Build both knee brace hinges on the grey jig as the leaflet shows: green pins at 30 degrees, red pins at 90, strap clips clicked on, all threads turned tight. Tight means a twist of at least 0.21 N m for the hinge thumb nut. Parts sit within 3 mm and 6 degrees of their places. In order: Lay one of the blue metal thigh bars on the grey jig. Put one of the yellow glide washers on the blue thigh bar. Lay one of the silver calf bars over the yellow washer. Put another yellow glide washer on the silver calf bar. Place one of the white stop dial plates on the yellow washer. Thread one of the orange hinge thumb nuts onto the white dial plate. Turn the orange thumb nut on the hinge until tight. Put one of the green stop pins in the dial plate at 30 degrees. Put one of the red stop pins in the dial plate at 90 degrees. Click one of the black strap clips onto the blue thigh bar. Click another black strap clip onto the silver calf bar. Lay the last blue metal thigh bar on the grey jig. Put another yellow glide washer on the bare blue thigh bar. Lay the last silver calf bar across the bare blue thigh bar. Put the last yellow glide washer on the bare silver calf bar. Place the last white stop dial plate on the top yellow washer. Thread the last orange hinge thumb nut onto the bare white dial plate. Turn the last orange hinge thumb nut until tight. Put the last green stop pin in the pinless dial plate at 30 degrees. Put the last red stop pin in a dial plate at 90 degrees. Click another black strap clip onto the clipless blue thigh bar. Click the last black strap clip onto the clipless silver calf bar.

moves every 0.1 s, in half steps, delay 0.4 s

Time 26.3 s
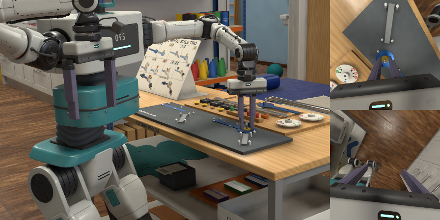C514 R451579548500600500446500416128e377517534 L564631675500600500400500494025e538546743

hold
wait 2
L500488500
L500474500
L500458500
L501446504500500500503
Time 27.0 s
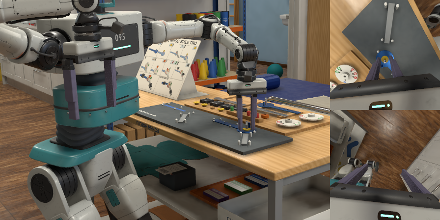C514 R451579548500600500446500416128e377517534 L564631675500600500400500494033e538546743

L510450523500494500500
L517464546500488500500
L530480575500482500500
L539492597501478501500
L542498607501476501500
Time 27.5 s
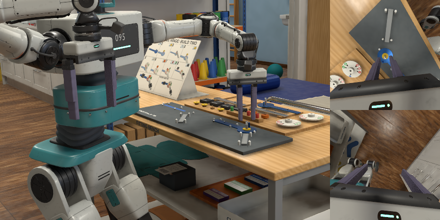C514 R451579548500600500446500416128e377517534 L565620677500600500400500493033e536544746

L544502609500474500500
L544502611501472499500
L545500610501472499500
L544500606501474499500
L540500601501476499500
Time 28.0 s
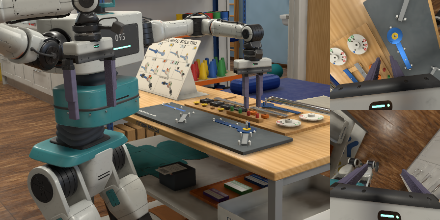C514 R451579548500600500446500416128e377517534 L575617703499600499404499472036e525546759

L532502581501482499500
L524502559501486499500
L518506541503490500500
L513510529501494501500
L506514516500496500500
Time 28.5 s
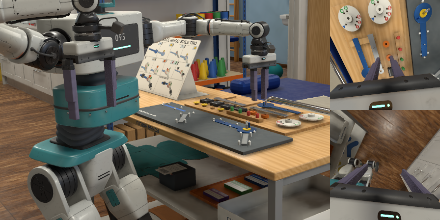C514 R451579549500600500446500416128e377517534 L586617730500600499413500450036e519546764

L504516507
L503512503
hold
L500500500
hold
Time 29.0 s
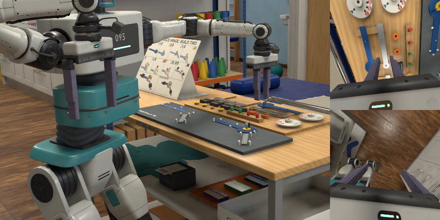C514 R451579549500600500446500416128e377517534 L589620738500600499416499445036e519546763

hold
L499508499
L499520499
L500532500
L501538499
L501534499
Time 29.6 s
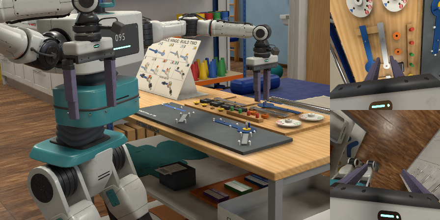C514 R451579548500600500446500416128e377517534 L589621738500600500416500445036e519546763

L500524500
L500512500
hold
hold
L500500500501500499464
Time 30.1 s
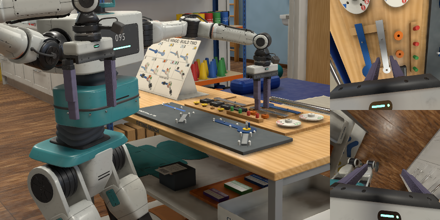C514 R451579548500600500446500416128e377517534 L589630738500600500416500445036e520547762

hold
hold
hold
hold
hold
hold
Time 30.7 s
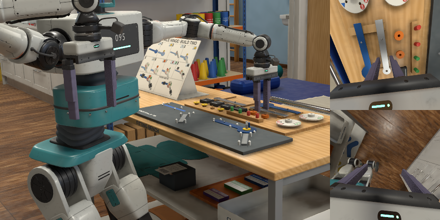C514 R451579548500600500446500416128e377517534 L589630738500600500416500445036e520547763

hold
L500488500
L500474500
L499458499
L496448493499502501500
L489454470499510501500
L479470444500518500500
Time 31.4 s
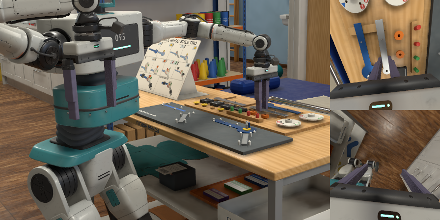C514 R451579549500600500446500416128e377517534 L589629738500600500416500445023e520547763

L471484416500524500500
L464494398500530500500
L459500389500534500500
L458502387499534501500
L458500387499534501500
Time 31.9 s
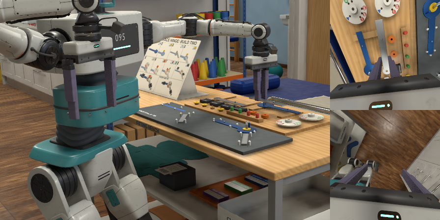C514 R451579549500600500446500416128e377517534 L586618729500600500411501454023e519546763

Re500500500 L458500387499534501500e543496458
L458500387499534501500e547494450
L459498389499532501500e547496444
L462500397499530501500e546498443
L467500412499526501500
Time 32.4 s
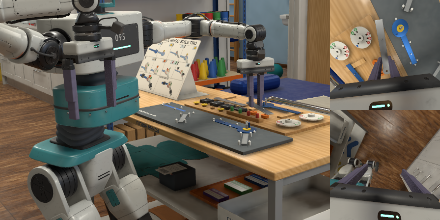C514 R451579549500600500446500416128e377517534 L575618698501600501401501484023e529546755

L477502435500520500500
L484502455499514499500
L489504470497508500500
L493506480499506501500
L494510484
